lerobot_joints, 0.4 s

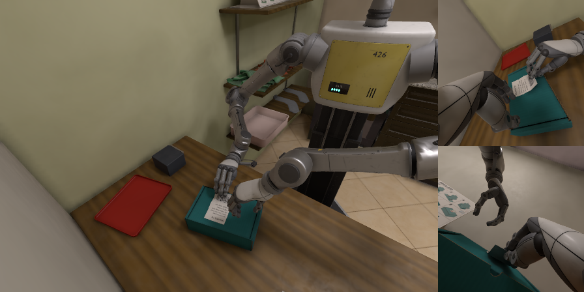R joints -5 48 -26 118 108 27 -71, 582 -298 969, 85 16 -50, 49 9 87, 0, tips 17 44 134, 25 54 135, 8 55 135, -11 51 132. L joints 83 20 -92 88 63 -36 34, 628 -178 1017, 0 0 -100, -43 90 0, 36, tips 14 -24 134, 25 -77 135, 7 -77 135, -11 -78 131. Torso joints 859. Base. Camera 985 -14 1599, -63 -45 -63, -53 85 -7
{"right_j1.pos": -5.2, "right_j2.pos": 47.5, "right_j3.pos": -26.1, "right_j4.pos": 118.0, "right_j5.pos": 108.1, "right_j6.pos": 27.0, "right_j7.pos": -70.6, "right_grip.pos": 0, "right_thumb_x.pos": 17.4, "right_thumb_y.pos": 43.6, "right_thumb_z.pos": 133.9, "right_index_x.pos": 24.9, "right_index_y.pos": 53.6, "right_index_z.pos": 135.4, "right_middle_x.pos": 8.0, "right_middle_y.pos": 54.7, "right_middle_z.pos": 135.3, "right_ring_x.pos": -11.2, "right_ring_y.pos": 51.2, "right_ring_z.pos": 131.6, "left_j1.pos": 83.1, "left_j2.pos": 20.3, "left_j3.pos": -92.3, "left_j4.pos": 88.1, "left_j5.pos": 63.4, "left_j6.pos": -36.4, "left_j7.pos": 34.1, "left_grip.pos": 35, "left_thumb_x.pos": 14.3, "left_thumb_y.pos": -24.4, "left_thumb_z.pos": 133.9, "left_index_x.pos": 25.0, "left_index_y.pos": -76.7, "left_index_z.pos": 135.2, "left_middle_x.pos": 6.6, "left_middle_y.pos": -77.3, "left_middle_z.pos": 135.3, "left_ring_x.pos": -11.0, "left_ring_y.pos": -77.7, "left_ring_z.pos": 131.1, "t1.pos": 859.2, "forward.pos": 0.0, "left.pos": 0.0, "turn_left.pos": 0.0}

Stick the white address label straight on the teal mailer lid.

{"right_j1.pos": -5.7, "right_j2.pos": 46.5, "right_j3.pos": -26.2, "right_j4.pos": 117.1, "right_j5.pos": 105.4, "right_j6.pos": 26.6, "right_j7.pos": -68.8, "right_grip.pos": 0, "right_thumb_x.pos": 14.4, "right_thumb_y.pos": 74.7, "right_thumb_z.pos": 117.9, "right_index_x.pos": 20.2, "right_index_y.pos": 33.7, "right_index_z.pos": 125.4, "right_middle_x.pos": 5.2, "right_middle_y.pos": 45.3, "right_middle_z.pos": 130.0, "right_ring_x.pos": -11.2, "right_ring_y.pos": 45.7, "right_ring_z.pos": 128.8, "left_j1.pos": 83.1, "left_j2.pos": 20.2, "left_j3.pos": -92.4, "left_j4.pos": 88.0, "left_j5.pos": 63.5, "left_j6.pos": -36.3, "left_j7.pos": 34.1, "left_grip.pos": 35, "left_thumb_x.pos": 14.1, "left_thumb_y.pos": -24.6, "left_thumb_z.pos": 134.1, "left_index_x.pos": 25.0, "left_index_y.pos": -76.6, "left_index_z.pos": 135.1, "left_middle_x.pos": 6.5, "left_middle_y.pos": -77.3, "left_middle_z.pos": 135.3, "left_ring_x.pos": -11.0, "left_ring_y.pos": -78.1, "left_ring_z.pos": 131.2, "t1.pos": 859.1, "forward.pos": 0.0, "left.pos": 0.0, "turn_left.pos": 0.0}
